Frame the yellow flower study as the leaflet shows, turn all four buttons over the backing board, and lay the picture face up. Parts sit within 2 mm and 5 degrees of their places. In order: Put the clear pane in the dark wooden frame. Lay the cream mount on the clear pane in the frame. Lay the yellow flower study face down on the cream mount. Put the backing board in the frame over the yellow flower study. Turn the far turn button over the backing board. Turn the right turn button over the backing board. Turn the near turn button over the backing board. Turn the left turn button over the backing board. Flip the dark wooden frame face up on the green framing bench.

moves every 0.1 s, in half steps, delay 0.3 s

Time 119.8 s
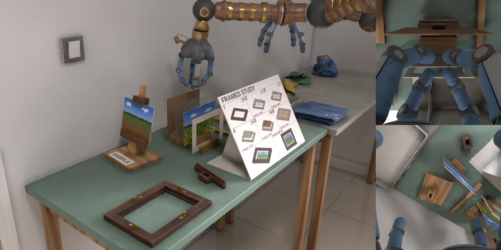C522 R608578675500600500429500430195t500390679i609500679m500609679r391500679e704548669 L509602608486598511493488599027t500524679i522501678m499477678r477501678e623534591

hold
L500514496
L500530496502500499500
L500548496
L500558496
L502554495e492522491
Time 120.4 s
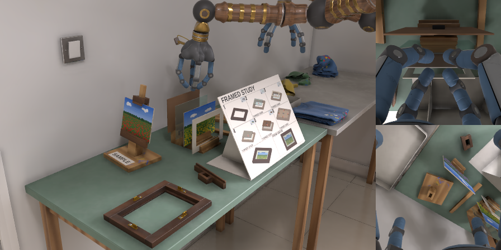C522 R608578675500600500429500430195t500390679i609500679m500609679r391500679e704548669 L509605608486598511493488599028t500524679i523500678m500477679r477500679e623535591

L501540497t500497500i498500500m500502500r502500500
L501526497t500495500i496500500m500505500r504500500
L501518497r504500500
L502508499498500496500t500495500i496500500m500505500r505500500
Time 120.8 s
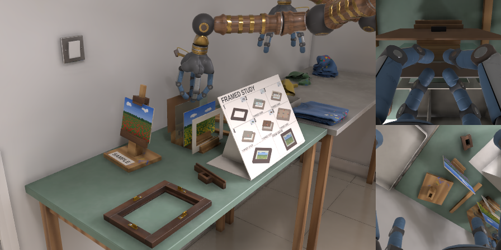C522 R608578675500600500429500430195t500390679i609500679m500609679r391500679e704548669 L509616608487598512493487599028t500524679i523500678m500477679r477500679e622540589

L500500500494500492500t500495500i496500500m500505500r505500500
L496498500490500487500t500495500i496500500m500505500r505500500
L494498501487500484500t500495500i495500500m500505500r505500500
L496498500488500488500t500495500i495500500m500506500r505500500
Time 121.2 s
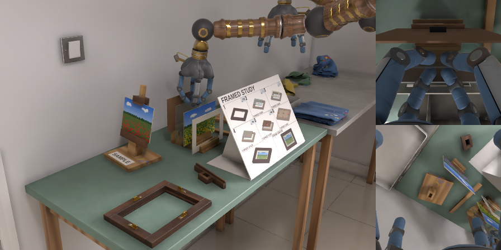C522 R608578675500600500429500430195t500390679i609500679m500609679r391500679e704548669 L509620608489599510492489599016t500518679i519500679m500482679r481500679e621542588

L497498497494500492500t500500499i495500500m500501500r506500500
L500496496498500494500t500501499i495500500r501500499
L501498497499500498500t500493496i493500495m501510494r509500494
Lt500486493i485499490m501518489r516501489
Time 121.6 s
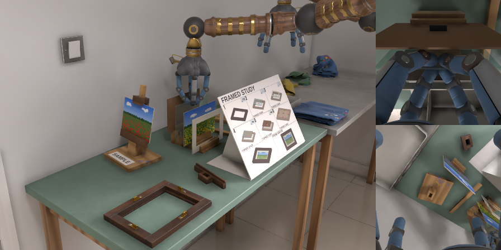C522 R608578675500600500429500430195t500390679i609500679m500609679r391500679e704548669 L508620609498600501492499600008t500513680i514500679m499486680r486500680e612539587

Lt500483491i480499486m501524485r523501486
L500496496
L500486496r521502487
L501472497
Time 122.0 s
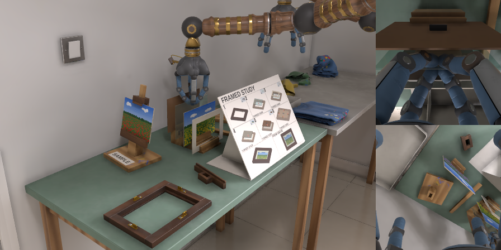C522 R608578675500600500429500430195t500390679i609500679m500609679r391500679e704548669 L508620609500600500492500600005t500512678i512500678m499487679r488499678e610539586

L501450497
L501430497500502500500e493464509
L499406494502510499500e490450513
L498388490503518497500e487446510
